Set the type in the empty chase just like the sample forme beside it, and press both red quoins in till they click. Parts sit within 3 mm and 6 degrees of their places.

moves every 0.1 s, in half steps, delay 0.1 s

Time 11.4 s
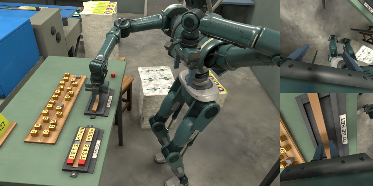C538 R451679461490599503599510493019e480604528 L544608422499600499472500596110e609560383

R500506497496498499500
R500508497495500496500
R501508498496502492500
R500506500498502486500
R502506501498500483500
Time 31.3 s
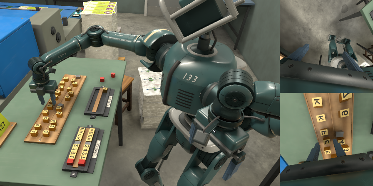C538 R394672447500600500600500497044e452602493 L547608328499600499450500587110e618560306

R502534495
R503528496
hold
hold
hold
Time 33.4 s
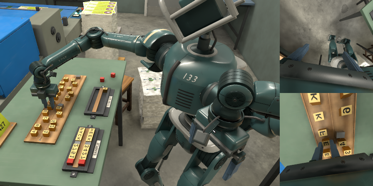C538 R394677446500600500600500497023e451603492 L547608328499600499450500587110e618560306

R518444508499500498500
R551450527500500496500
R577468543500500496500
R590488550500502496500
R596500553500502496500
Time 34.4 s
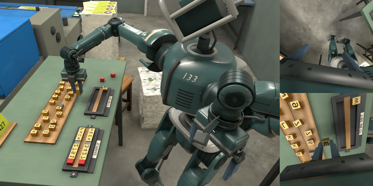C538 R432666467505600499600494495023e480600525 L547608328499600499450500587110e618560306

R598506552500502496500e596508549
R596508553499502494500e599510542
R577518543e578508527
R547532525
R522532511501500497500
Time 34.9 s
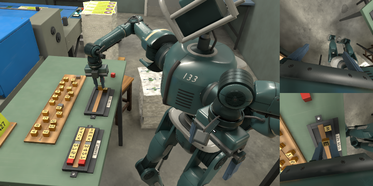C538 R454669479509600499599491494023e500601534 L547608328499600499450500587110e618560306

R506516503
R500504500
hold
hold
R500508504498500501500
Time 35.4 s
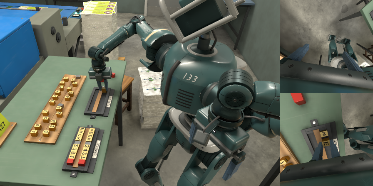C538 R457673481510600500599490494023e501601534 L547608328499600499450500587110e618560306

R499514507
R499512507
R496508505501500502500
R500510504501500511500
R505512504501500520500
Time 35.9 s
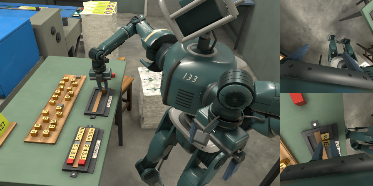C538 R456676482508600499599491494023e502601535 L547608328499600499450500587110e618560306

R504510503500500516500
R501508502
R500504500
hold
R500500500501500502500
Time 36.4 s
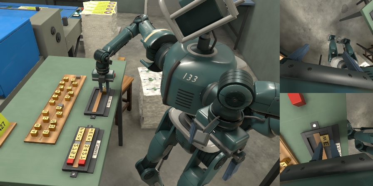C538 R457678483499600499600501494023e506600536 L546608328499600499450500587110e618560306

hold
hold
R500500500500500500510
R500500500500500500509
hold
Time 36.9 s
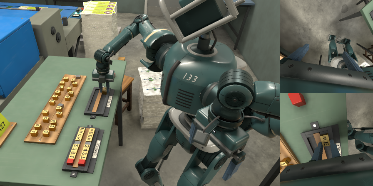C538 R457678483499600499600501494032e506600536 L547608328499600499450500587110e618560306

hold
R499496498
R494474497
R483452489500500500512
R455460467
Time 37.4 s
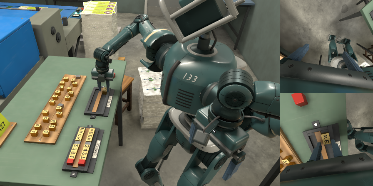C538 R455673482498600499600502494034e506600536 L547608328499600499450500587110e618560306

R425482445
R409496435501498497500
R409498435
R409498435500498500500
R409498435
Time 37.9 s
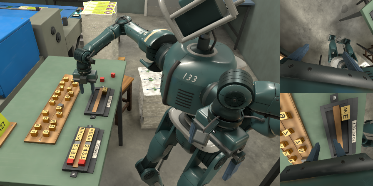C538 R433670465500600500600500495044e478600524 L547608328499600499450500587110e618560306

R409500435501498502500e414494432
R409500435e419492425
R409498435500498500500e425494420
R409498435500498500500e436498414
R410498437e442498408
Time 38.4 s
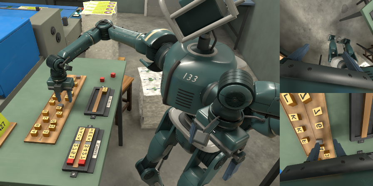C538 R411670449501600500600499496044e460599507 L547608328499600499450500587110e618560306

R413500440501498502500
R431508451
R452516465
R473512483
hold
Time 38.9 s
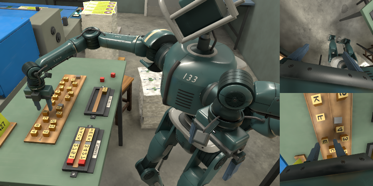C538 R392672435501600500600499497044e448601483 L546608328499600499450500587110e618560306

hold
hold
hold
hold
R501520502500498500492
R501536502
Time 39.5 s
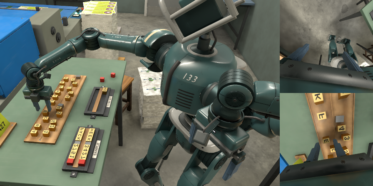C538 R392672435500600500600500497044e448601483 L547608328499600499450500587110e618560306

R500528500
hold
R500500500
hold
hold
hold
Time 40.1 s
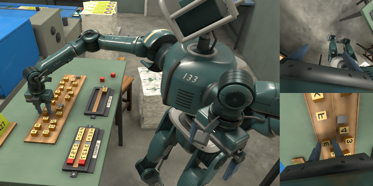C538 R392677436500600500600500498036e448603482 L546608328499600499450500587110e618560306

R500500500500500500479
hold
hold
hold
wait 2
R500486500
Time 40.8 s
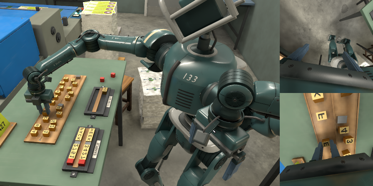C538 R392677436500600500600500498023e448603482 L547608328499600499450500587110e618560306

R500462500
R514446509
R540448524499500498500
R565464540498502496500
R579486551500502496500
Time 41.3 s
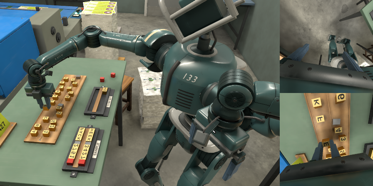C538 R398667439501600500600499498023e452598493 L546608328499600499450500587110e618560306

R586500556500502496500
R588504555500502496500
R588504555500502496500
R588504555502502495500
R588504555501502493500
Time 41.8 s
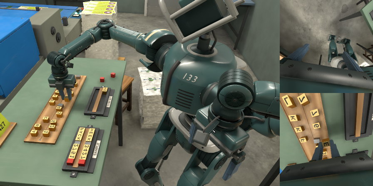C538 R421666454503600500600497496023e467599514 L547608328499600499450500587110e618560306

R588504555
R589502557500502496500
R589502557500502496500
R587506553500502496500e586508547
R584510551500502496500e589510539
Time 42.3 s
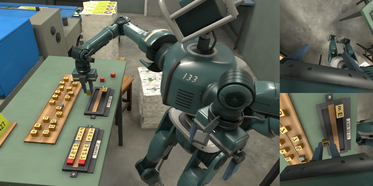C538 R442667468506600500600494495023e483600527 L547608328499600499450500587110e618560306

R565518540500502496500e569508527
R537532523e536502513
R516532509
R505516504
hold
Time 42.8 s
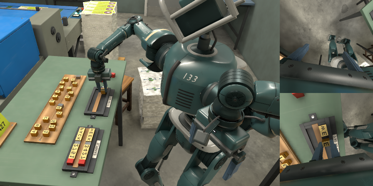C538 R456673476509600500599491494023e498602533 L546608328499600499450500587110e618560306

R500500500
hold
R500504500
R501510506
R499514507
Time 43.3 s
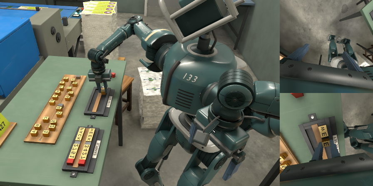C538 R456674477509600500599491494023e498602533 L546608328499600499450500587110e618560306

R497510506
R497508504498500505500
R502510504500500516500
R503512505501500520500
R502510504
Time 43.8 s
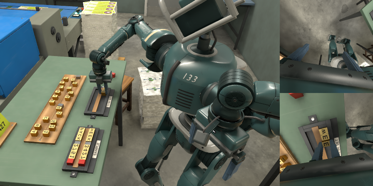C538 R456677478504600499600496494023e501601534 L547608328499600499450500587110e618560306

R502506499499500503500
R500502500
hold
hold
R500500500500500500510
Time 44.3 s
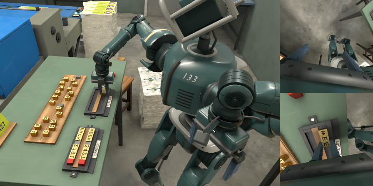C538 R457678478499600499600501494023e502601535 L547608328499600499450500587110e618560306

R500500500500500500509
hold
hold
R497486499
R493462499
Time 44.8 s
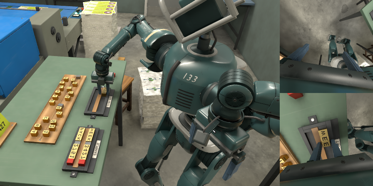C538 R456677478499600499600501494032e503601535 L546608328499600499450500587110e618560306

R470456495500500500512
R433470486
R405486478502500499500
R395494477
R396498478
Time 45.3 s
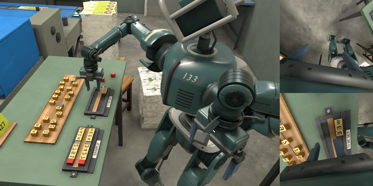C538 R438670474499600500600501493044e488601529 L546608328499600499450500587110e618560306

R398500479
R396500478500500500500
R396498478
R396498478e429490438 Le500500500
R398500479
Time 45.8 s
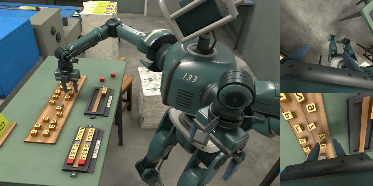C538 R413670469500600499600500493044e471600518 L546608328499600499450500587110e618560306

R409502483501500502500
R433514488
R458516493
hold
hold
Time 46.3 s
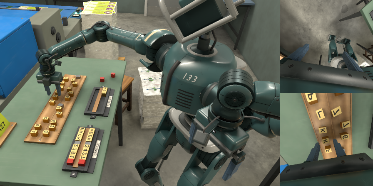C538 R395672465501600500600499493044e458600503 L546608328499600499450500587110e618560306

hold
hold
R499518503500500500492
R499534503
R501528502
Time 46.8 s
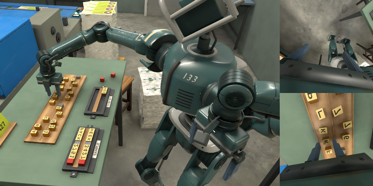C538 R395675465500600500600500493036e457600503 L547608328499600499450500587110e618560306

hold
hold
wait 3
R500500500500500500479
hold
hold
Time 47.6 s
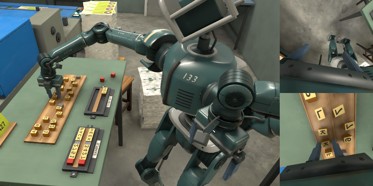C538 R395677465500600500600500493029e457601502 L547608328499600499450500587110e618560306

hold
hold
hold
R500484500
R500456500
R521444500
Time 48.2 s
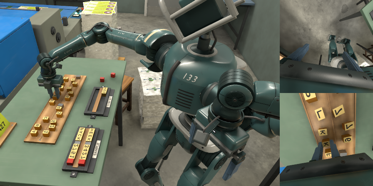C538 R395676465500600500600500493023e457601503 L546608328499600499450500587110e618560306

R560452507501500497490
R592470510500500496500
R608490511499500494500
R615502511499500494500
R615504511499500494500
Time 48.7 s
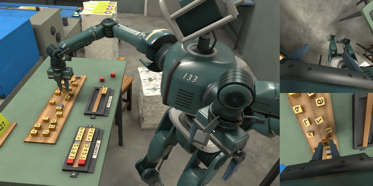C538 R412666467502600500600498494023e468599515 L547608328499600499450500587110e618560306

R615504511499500494500
R615506511499500494500
R615508511499500494500
R613508512498500492500e572510534
R593518509e561514524
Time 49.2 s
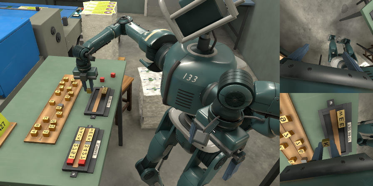C538 R445667471506600499600494494023e490601530 L547608328499600499450500587110e618560306

R557536506500500496500
R526536502
hold
R500504500
R500500500
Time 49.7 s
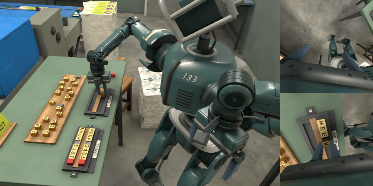C538 R456674472509600499599491494023e494602532 L546608328499600499450500587110e618560306

hold
R501504502
R501510506
R499512507
R497510506
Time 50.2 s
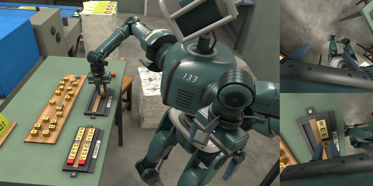C538 R456675473509600499599491494023e494602532 L547608328499600499450500587110e618560306

R497508504498500505500
R502512504500500516500
R503512505501500520500
R504510503501500511500
hold
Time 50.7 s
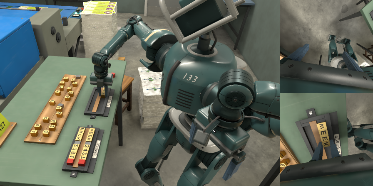C538 R456678474499600499600501494023e498602534 L547608328499600499450500587110e618560306

R500502500
hold
hold
R500502500500500500510
R500502500500500500509
hold
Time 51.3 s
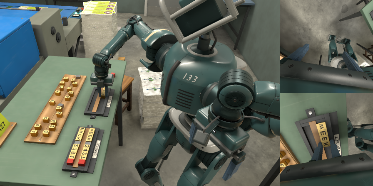C538 R456679474499600499600501494032e498602533 L547608328499600499450500587110e618560306

hold
R499486498
R497464499
R476456490500502500512
R447466474500504500500
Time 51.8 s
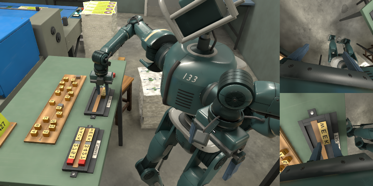C538 R456674474499600499600501494032e499602534 L547608328499600499450500587110e618560306

R424482463500506500500
R413494460500506500500
R410498459502508499500
R412498458502508499500
R411498457500506500500
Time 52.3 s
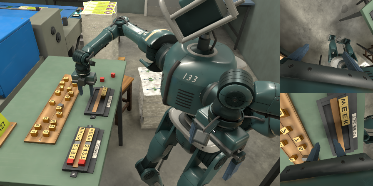C538 R435670464500600500599500488044e480600525 L547608328499600499450500587110e618560306

R412500458500506500500e431490444
R413500460501506502500e436488439
R415500459501506502500e441490436 Le499500498
R428508466500506500500
R448518475
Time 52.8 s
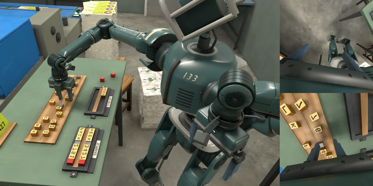C538 R411670452500600500598500482044e461598508 L547608328499600499450500587110e618559306

R471520488501502502500
R488510495
hold
hold
hold
R501514502500500500492
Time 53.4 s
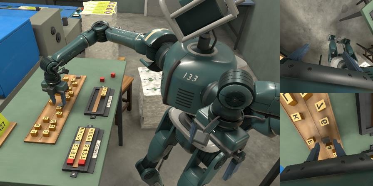C538 R406673450500600501598500480044e456599502 L547608328499600499450500587110e618560306

R501526502
R500522500
R500508500
hold
hold
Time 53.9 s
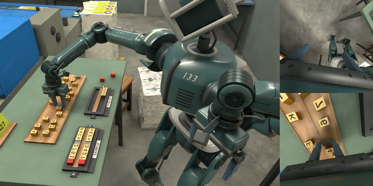C538 R406677450500600501598500480036e456600501 L546608328499600499450500587110e618560306

hold
hold
R500500500500500500478
hold
hold
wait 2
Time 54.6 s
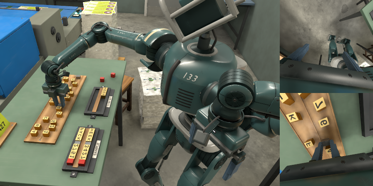C538 R406677450500600500598500480023e456600501 L547608328499600499450500587110e618560306

hold
R500486500
R500462500
R516448505
R544450515499496498500
R570464524498494496500
